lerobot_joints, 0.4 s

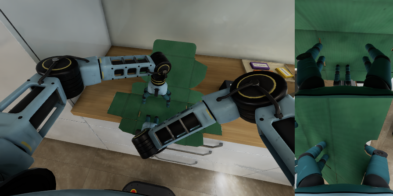R joints 87 -4 -126 107 -138 78 130, 389 40 -16, 60 0 -80, -80 0 -60, 71, tips 19 -49 131, 19 38 132, -19 38 132, -19 -49 131. L joints 81 15 -96 75 -96 80 -30, 511 36 39, -1 0 -100, 0 -100 0, 101, tips 18 59 131, 19 -59 131, -19 -59 131, -19 59 131. Torso joints 773. Base. Head 10 53. Camera 127 12 565, 59 11 -80, 17 -98 0
{"right_j1.pos": 87.5, "right_j2.pos": -3.8, "right_j3.pos": -126.1, "right_j4.pos": 107.3, "right_j5.pos": -138.3, "right_j6.pos": 77.9, "right_j7.pos": 130.0, "right_grip.pos": 64, "right_thumb_x.pos": 18.8, "right_thumb_y.pos": -49.2, "right_thumb_z.pos": 131.1, "right_index_x.pos": 18.6, "right_index_y.pos": 38.3, "right_index_z.pos": 131.6, "right_middle_x.pos": -18.6, "right_middle_y.pos": 37.7, "right_middle_z.pos": 131.5, "right_ring_x.pos": -18.6, "right_ring_y.pos": -49.1, "right_ring_z.pos": 130.7, "left_j1.pos": 81.1, "left_j2.pos": 15.5, "left_j3.pos": -95.6, "left_j4.pos": 74.7, "left_j5.pos": -95.9, "left_j6.pos": 80.2, "left_j7.pos": -29.8, "left_grip.pos": 91, "left_thumb_x.pos": 18.5, "left_thumb_y.pos": 58.7, "left_thumb_z.pos": 130.8, "left_index_x.pos": 18.6, "left_index_y.pos": -58.8, "left_index_z.pos": 131.1, "left_middle_x.pos": -18.6, "left_middle_y.pos": -58.8, "left_middle_z.pos": 131.1, "left_ring_x.pos": -18.6, "left_ring_y.pos": 58.9, "left_ring_z.pos": 130.9, "t1.pos": 772.9, "forward.pos": 0.0, "left.pos": 0.0, "turn_left.pos": 0.0, "pan.pos": 10.1, "tilt.pos": 52.7}

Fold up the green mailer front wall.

{"right_j1.pos": 87.2, "right_j2.pos": -3.4, "right_j3.pos": -126.2, "right_j4.pos": 106.7, "right_j5.pos": -137.8, "right_j6.pos": 76.7, "right_j7.pos": 129.2, "right_grip.pos": 48, "right_thumb_x.pos": 18.9, "right_thumb_y.pos": -42.7, "right_thumb_z.pos": 131.7, "right_index_x.pos": 18.6, "right_index_y.pos": 38.7, "right_index_z.pos": 131.5, "right_middle_x.pos": -18.6, "right_middle_y.pos": 38.0, "right_middle_z.pos": 131.5, "right_ring_x.pos": -18.6, "right_ring_y.pos": -39.9, "right_ring_z.pos": 131.7, "left_j1.pos": 78.1, "left_j2.pos": 14.1, "left_j3.pos": -97.3, "left_j4.pos": 71.9, "left_j5.pos": -98.0, "left_j6.pos": 76.8, "left_j7.pos": -31.0, "left_grip.pos": 91, "left_thumb_x.pos": 18.5, "left_thumb_y.pos": 58.7, "left_thumb_z.pos": 130.7, "left_index_x.pos": 18.6, "left_index_y.pos": -58.9, "left_index_z.pos": 130.5, "left_middle_x.pos": -18.6, "left_middle_y.pos": -58.8, "left_middle_z.pos": 130.5, "left_ring_x.pos": -18.6, "left_ring_y.pos": 59.3, "left_ring_z.pos": 130.7, "t1.pos": 772.4, "forward.pos": -0.1, "left.pos": 0.0, "turn_left.pos": 0.0, "pan.pos": 10.1, "tilt.pos": 52.7}
